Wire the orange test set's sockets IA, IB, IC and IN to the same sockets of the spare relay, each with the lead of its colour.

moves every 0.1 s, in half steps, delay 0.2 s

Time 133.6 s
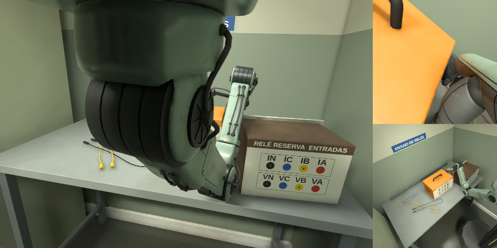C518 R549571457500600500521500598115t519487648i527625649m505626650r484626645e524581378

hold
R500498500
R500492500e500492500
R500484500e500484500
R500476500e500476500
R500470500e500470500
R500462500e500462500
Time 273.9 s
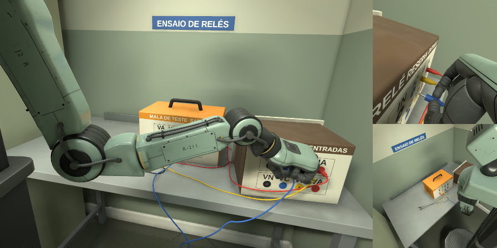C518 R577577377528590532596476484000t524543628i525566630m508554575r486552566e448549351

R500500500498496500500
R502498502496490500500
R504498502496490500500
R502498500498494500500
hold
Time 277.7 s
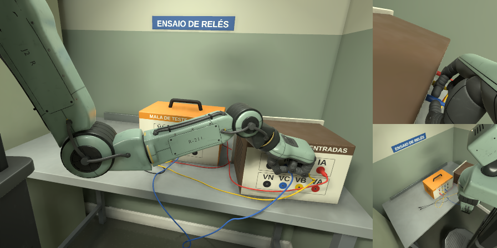C518 R579577384526592528596476488000t522543628i528567631m508554576r486551567e451548353

R490466465t499499500
R489470453t500495500i499507499m500499506r500498505
R489476447t501494501i499508500m500499507r500499506
R489486455t501496501m500500507r500500508
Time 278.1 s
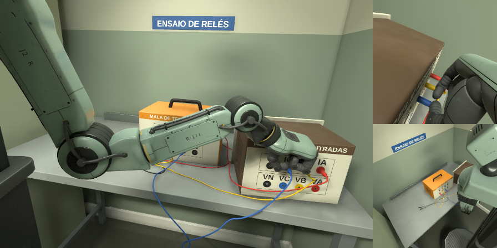C518 R577571379526592528596476489000t521542628i524568631m508554576r486551567e450548352

R492492466m500500507r500499507
R495496484m500500506
Rm499499505r500498504
hold
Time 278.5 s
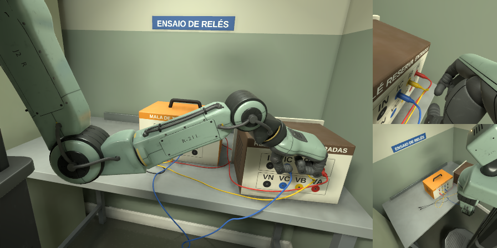C518 R574568369526592528596476489008t522537629i523576631m508553584r486550576e448549349

hold
R478498507498502504500t501498500i500501500m500500501
R451496515494506508500t500495500i499505500
R425494525493510514500t500493500i499507500
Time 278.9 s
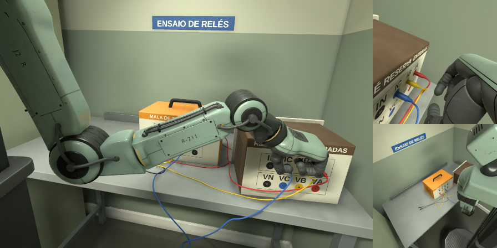C518 R574568369526593528597476489008t522537629i524576631m508552589r486548580e448549349

R410494529493512518500t500494500
R404494532493512520500
R402496534493514520500
R404496538493512518500
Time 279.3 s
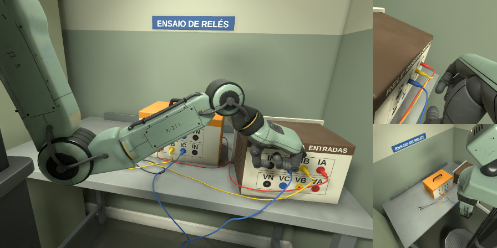C518 R559567373519596522597485483017t522531629i523582631m508552590r486548580e440551351

R404498542493510518500
R407500548493510516500
R409500554493508514500
R411502557495506514500
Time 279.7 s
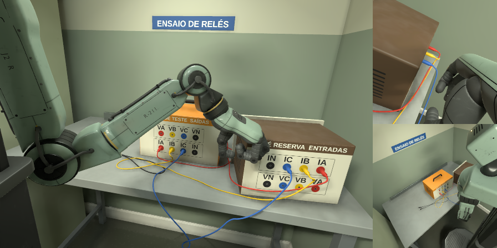C518 R538566381508598516597496474019t522529629i523583631m508552590r486548580e431553352

R415506559497504514500
R418508563497502510500
R418510567496500508500
R418510569498498508500
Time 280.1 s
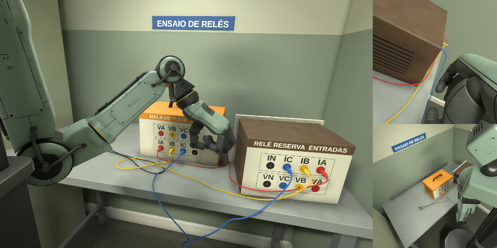C518 R516567395499599512595504468019t522529629i523583631m508552590r486548580e424553353

R420512569
R420514569500496504500
R420516567
R418516565502496502500
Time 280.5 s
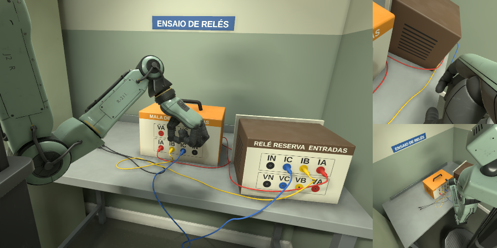C518 R500569408496599510595507469019t522529629i523583631m508552590r486548580e422553353

R416518563502494502500
R413520559502494502500
R413522557504494500500
R411522555506494500500
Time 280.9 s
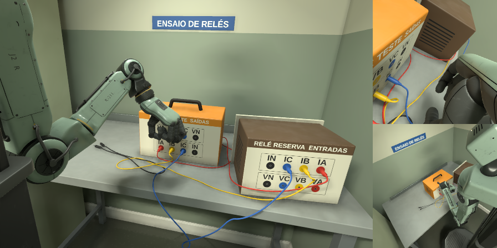C518 R482572422496599510596507471019t522529629i523583631m508552590r486548580e420553353

R409524554508494500500
R409524552508494498500
R409524548510494497500
R407526548510492499500
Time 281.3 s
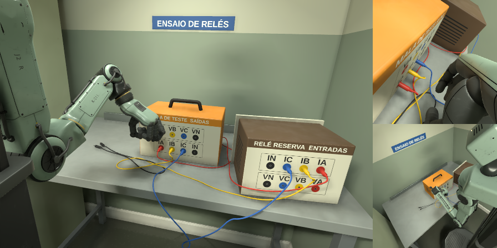C518 R463577435498599514597506475019t522529629i523583631m508552590r486548580e418553353

R407528548512490499500
R409528548512490497500
R411528549512490497500
R413528555512488497500
